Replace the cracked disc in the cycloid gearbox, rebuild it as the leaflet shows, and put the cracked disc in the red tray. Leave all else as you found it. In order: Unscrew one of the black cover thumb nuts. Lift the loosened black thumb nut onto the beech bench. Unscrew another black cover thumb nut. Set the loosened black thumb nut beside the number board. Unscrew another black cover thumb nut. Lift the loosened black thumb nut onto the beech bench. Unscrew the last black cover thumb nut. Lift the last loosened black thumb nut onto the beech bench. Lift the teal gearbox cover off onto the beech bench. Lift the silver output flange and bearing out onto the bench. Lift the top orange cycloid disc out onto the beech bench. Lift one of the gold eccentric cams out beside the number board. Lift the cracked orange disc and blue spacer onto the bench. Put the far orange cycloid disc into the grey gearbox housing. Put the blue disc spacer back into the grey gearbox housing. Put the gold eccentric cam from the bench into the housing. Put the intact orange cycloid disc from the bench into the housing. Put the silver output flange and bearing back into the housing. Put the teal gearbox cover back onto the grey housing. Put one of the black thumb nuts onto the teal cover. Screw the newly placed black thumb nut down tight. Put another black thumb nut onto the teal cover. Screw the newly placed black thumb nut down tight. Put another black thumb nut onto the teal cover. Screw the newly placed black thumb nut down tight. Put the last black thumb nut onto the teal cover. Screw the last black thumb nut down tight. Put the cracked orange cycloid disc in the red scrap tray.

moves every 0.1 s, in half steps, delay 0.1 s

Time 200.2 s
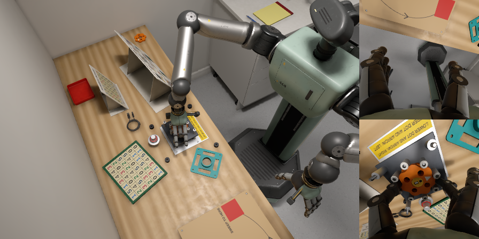C559 R492779412500600498509498400071t500453645i523596634m500542647r477597634e507679480 L595732317500600500440500580126t500576645i523426647m500426647r477426647e669650313

Rt500510499i500493504r500493505
Ri500503498r500502498
Rr500503498
Ri500505496
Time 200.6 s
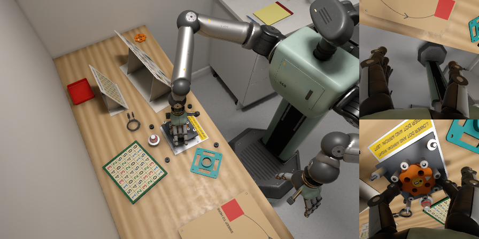C559 R492779412500600498509498400071t500454645i523590639m500542647r477590639e507679480 L595732317500600500440500580126t500576645i523426647m500426647r477426647e669650313

Ri500502498r500504497
Ri500502498
Ri500505496
Ri500505496r500502498
